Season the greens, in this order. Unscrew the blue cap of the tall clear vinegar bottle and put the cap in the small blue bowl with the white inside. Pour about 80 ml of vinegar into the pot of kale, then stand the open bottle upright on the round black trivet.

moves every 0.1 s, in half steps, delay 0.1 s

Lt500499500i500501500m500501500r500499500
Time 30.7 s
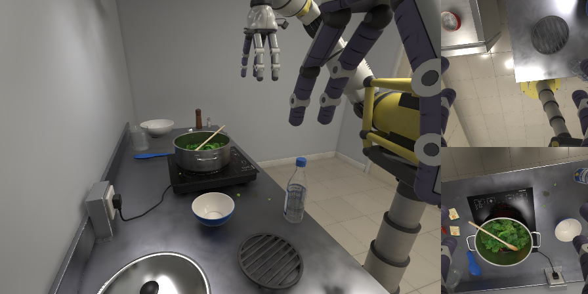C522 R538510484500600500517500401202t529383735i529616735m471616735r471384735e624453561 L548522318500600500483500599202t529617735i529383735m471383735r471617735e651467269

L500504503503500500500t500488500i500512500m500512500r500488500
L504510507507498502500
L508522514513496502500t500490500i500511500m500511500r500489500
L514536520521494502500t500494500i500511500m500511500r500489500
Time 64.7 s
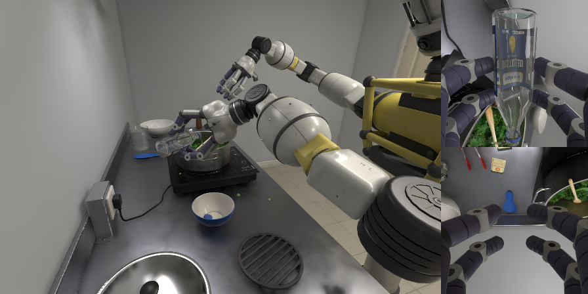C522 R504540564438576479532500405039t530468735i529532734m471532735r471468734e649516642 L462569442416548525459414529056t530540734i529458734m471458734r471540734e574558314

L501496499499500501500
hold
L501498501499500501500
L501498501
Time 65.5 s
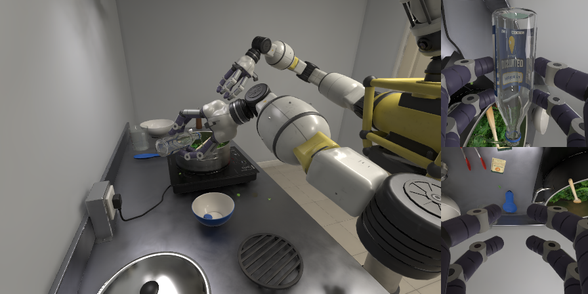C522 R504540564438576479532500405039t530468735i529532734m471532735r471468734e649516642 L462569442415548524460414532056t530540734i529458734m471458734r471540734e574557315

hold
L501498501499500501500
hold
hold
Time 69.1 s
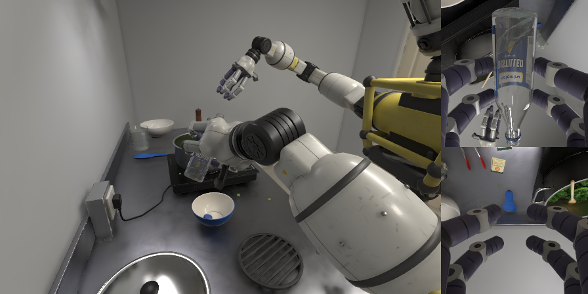C522 R504540564438576479532500405039t530468735i529532734m471532735r471468734e650517642 L489565407458540582415451481056t530540734i529458734m471458734r471540734e602586271

L561526428520518478500
L561530428518518478500
L561536428516518476500
L564538428516520476500
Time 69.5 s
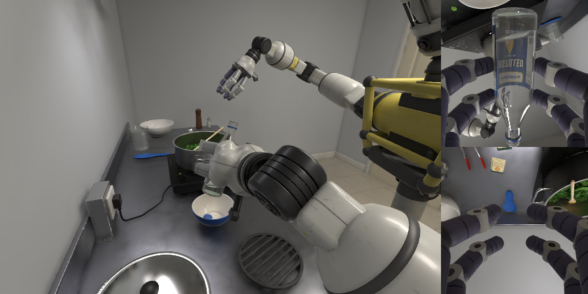C522 R504540564438576479532500405039t530468735i529532734m471532735r471468734e650517642 L504571390474532591406469485056t530540734i529458734m471458734r471540734e617597261

L564540428516520476500e550534474
L566544430516520476500e549530476
L564544431513522476500e543522479
L567548431513522476500e540526484
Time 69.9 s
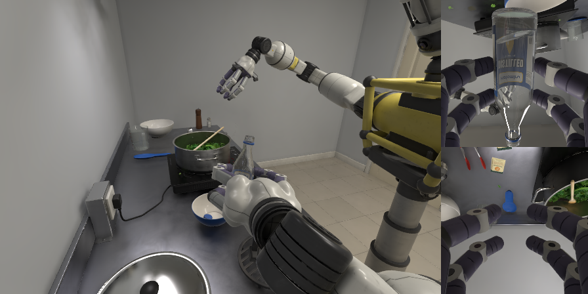C522 R504540564438576479532500405039t530468735i529532734m471532735r471468734e650517642 L517578377488524596402484492056t530540734i529458734m471458734r471540734e626602256

L563548430512520478500e535544500
L557550435508518482500e531560515
L547550442505514487500e526556516
L537546454503510492500e522538509
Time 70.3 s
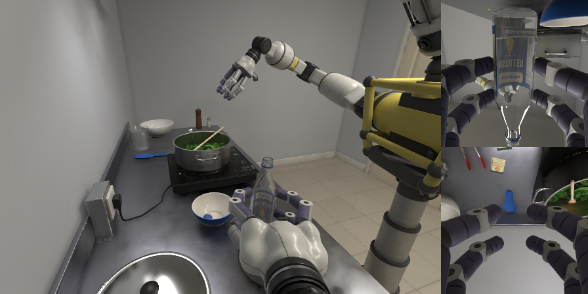C522 R504540564438576479532500405039t530468735i529532734m471532735r471468734e650517642 L529587363501517599400498502056t530540734i529458734m471458734r471540734e635611254

L525540468e517530509
L512528483e504526516
L504518496e494522520
L501508504e490512515
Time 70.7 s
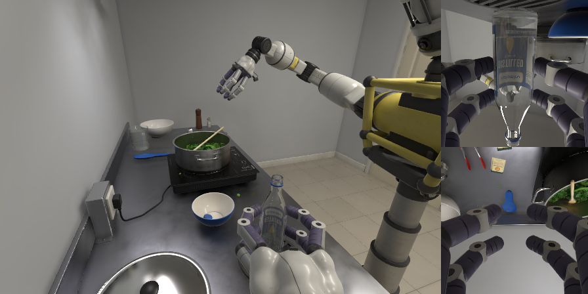C522 R504540564438576479532500405039t530468735i529532734m471532735r471468734e650516642 L533595357504515599400500504056t530540734i529458734m471458734r471540734e640620257

hold
L501500501
hold
hold
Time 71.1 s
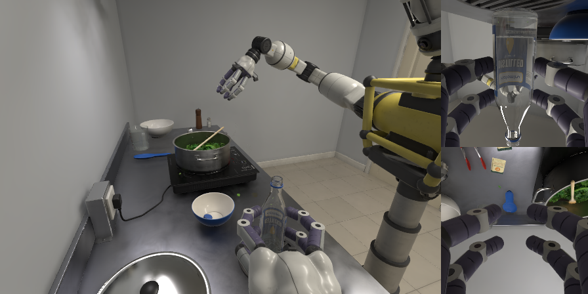C522 R504540564438576479532500405039t530468735i529532734m471532735r471468734e649516642 L534595357505516599400500505056t530540734i529458734m471458734r471540734e640620258

hold
hold
hold
hold
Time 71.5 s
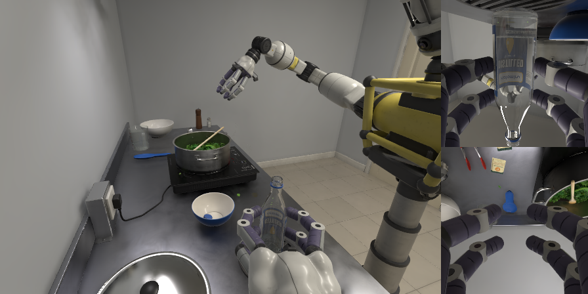C522 R504540564438576479532500405039t530468735i529532734m471532735r471468734e649516642 L534595357505516599400500505056t530540734i529458734m471458734r471540734e640620258

L500502500
L500506500
L500512500
L501514499
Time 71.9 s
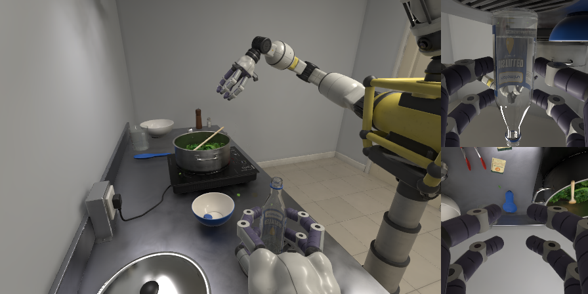C522 R504540564438576479532500405039t530468735i529532734m471532735r471468734e649516642 L534597357505516599400500505056t530540734i529458734m471458734r471540734e640621258

L501514499
L500512500
L500510500
L501506501t500479493i500530491m500530491r500470490
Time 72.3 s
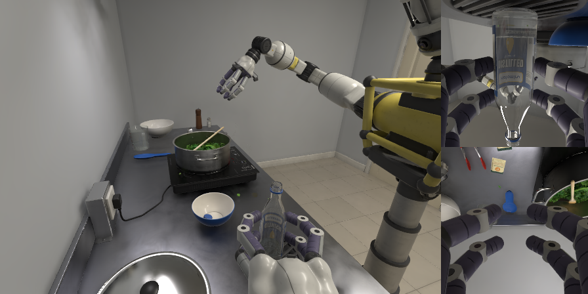C522 R504540564438576479532500405039t530468735i529532734m471532735r471468734e649516642 L534600357505516599400500505056t530540734i529458734m471458734r471540734e641622258

L500502500t500493498i500511498m500511498r500489498
Lt500501500i500499500m500499500r500501500
Lt500503500i500497500m500497500r500503500
Lt500505500i500496500m500496500r500504500
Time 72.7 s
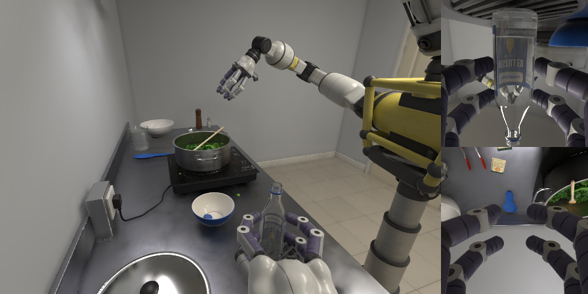C522 R504540564438576479532500405039t530468735i529532734m471532735r471468734e649516642 L534600357505516599400500505061t530543734i529456734m471455734r471543734e641622259

Lt500515500i500485500m500485500r500516500
Li500487500m500487500
Lt500508500i500492500m500492500r500510500
hold
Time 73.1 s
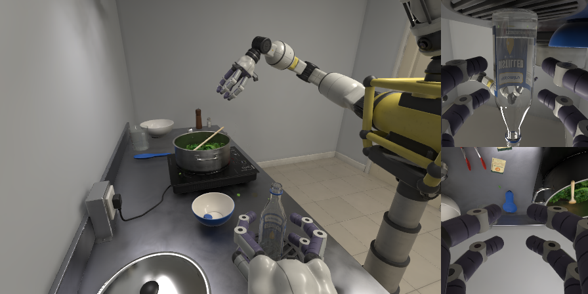C522 R504540564438576479532500405039t530468735i529532734m471532735r471468734e649516642 L534600357505516599400500505087t530556734i529443734m471443734r471556735e641622259

hold
hold
hold
L500496492t500510500i500490500m500491500r500510500
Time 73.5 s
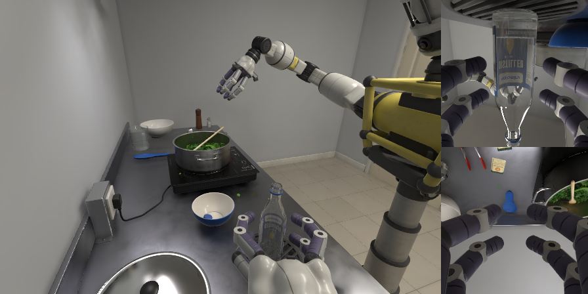C522 R504540564438576479532500405039t530468735i529532734m471532735r471468734e649516642 L534600357505516599400500505088t530557734i529443734m471443734r471557734e641622259

L499492479t500512500i500488500m500488500r500512500
L497486456e500482486
L496480440e499474482
L495472422e498470480
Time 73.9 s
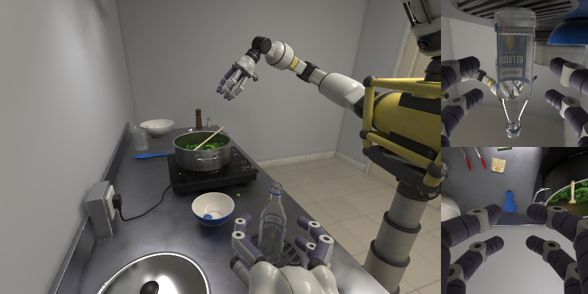C522 R504540564438576479532500405039t530468735i529532734m471532735r471468734e649516642 L533598351505516599400500505110t530568734i529432734m471432734r471568735e641621257

L495470416e496470482
L495470419e493470484
L495476431e493472487
L497482450
